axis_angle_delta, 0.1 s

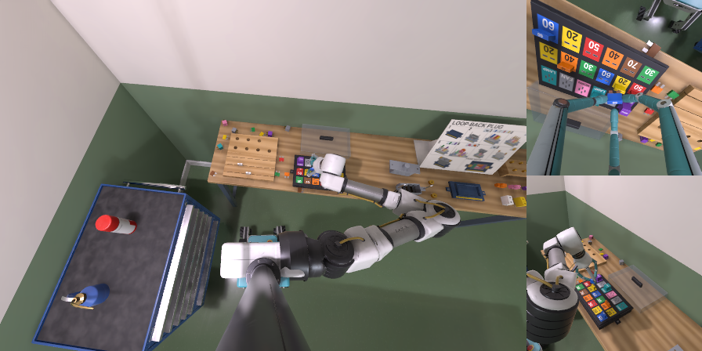R 457 -281 111, 37 2 -93, 21 97 11, 27, tips 0 -21 199, 19 12 200, -13 8 198. Base. Camera 35 -11 1081, 36 0 -93, -1 -100 -1

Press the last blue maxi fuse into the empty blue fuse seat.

position: 0.0 -0.3 0.1; rotation: 0.21 -0.27 -0.94 2.7; gripper: 1.1; thumb: 0.0 0.3 -0.1; index: -0.4 -0.6 -0.1; middle: 0.0 0.0 0.0
base: 0.0 0.0 0.0
